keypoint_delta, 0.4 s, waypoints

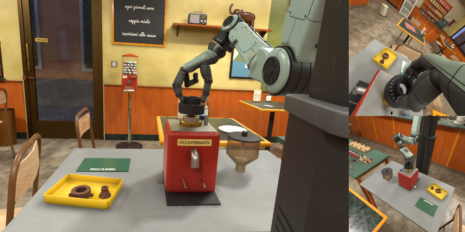R 67 101 793, 0 100 0, -100 0 8, 50, tips 20 22 148, 31 91 150, 8 91 149, -14 52 68. Camera 418, 1 21 98, 100 -5 0

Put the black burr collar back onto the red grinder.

R500524501485500516516500484t502524495i499487498m500489497r500499501
